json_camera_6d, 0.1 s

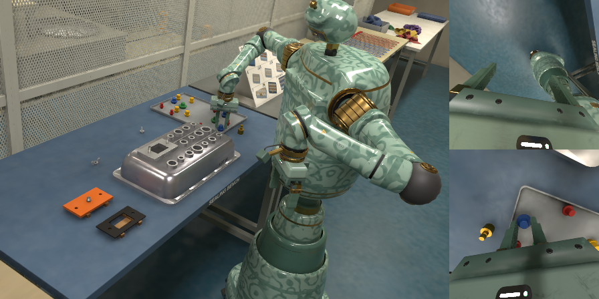R -14 -103 1861, -13 87 48, -99 -11 -8, 27. L 145 122 1130, -15 86 48, -22 -50 84, 110. Base. Camera 839, 15 -86 -48
{"right": {"position": [-0.014, -0.103, 1.861], "rotation": [0.012, 0.488, -0.873, -0.991, -0.112, -0.076], "gripper": 0.027}, "left": {"position": [0.145, 0.122, 1.130], "rotation": [-0.966, -0.018, -0.260, -0.216, -0.502, 0.837], "gripper": 0.110}, "base": [0.000, 0.000, 0.000]}

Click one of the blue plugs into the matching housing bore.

{"right": {"position": [-0.015, -0.098, 1.865], "rotation": [0.012, 0.488, -0.873, -0.991, -0.112, -0.076], "gripper": 0.027}, "left": {"position": [0.145, 0.122, 1.130], "rotation": [-0.966, -0.018, -0.260, -0.216, -0.502, 0.837], "gripper": 0.110}, "base": [0.000, 0.000, 0.000]}
